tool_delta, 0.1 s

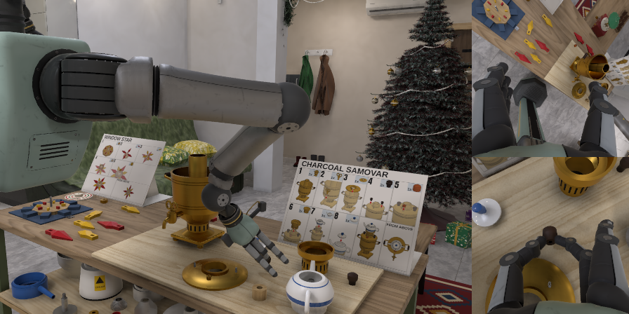R 76 476 1056, 52 80 30, 52 -2 -85, 12, tips 0 -16 145, 23 83 143, 0 14 146, -23 84 143. L -561 6 1260, 29 90 32, 95 -30 -1, 126, tips 0 76 145, 23 -74 147, 0 -74 147, -23 -74 147. Base. Camera 536, 0 19 98, 100 -1 0

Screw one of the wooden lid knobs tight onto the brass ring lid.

R498500505500518500488t500509497i500505496m500487495r500504497 L500500500500500500500 B500500500
